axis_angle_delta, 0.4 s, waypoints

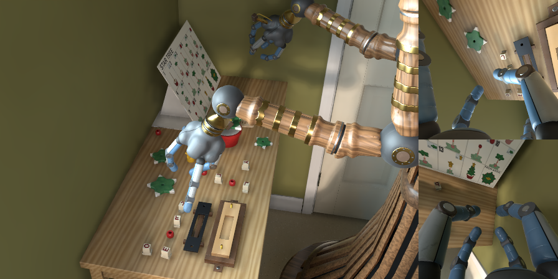R 598 -417 222, 59 -20 -78, -31 -95 1, 51, tips 0 -35 179, 35 0 179, 0 35 179, -35 0 179. L 558 301 169, 44 5 -90, -77 -49 -41, 35, tips 0 27 179, 144 0 159, 0 -27 179, -145 0 158. Base. Camera 69 1177 1034, 34 -72 -60, -91 -42 0

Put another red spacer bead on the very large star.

right position: 0.0 0.0 0.0; gripper: 5.1; thumb: 0.0 -0.1 0.0; index: 0.0 0.0 -0.1; middle: 0.0 0.0 0.0; ring: 0.0 0.0 0.0
left position: -0.6 11.2 -11.5; rotation: -0.16 0.96 0.24 27.2; gripper: 3.5; thumb: 0.0 0.0 0.0; index: 0.2 0.0 -0.2; middle: 0.0 0.0 0.0; ring: -0.1 0.0 -0.1
base: 0.0 0.0 0.0
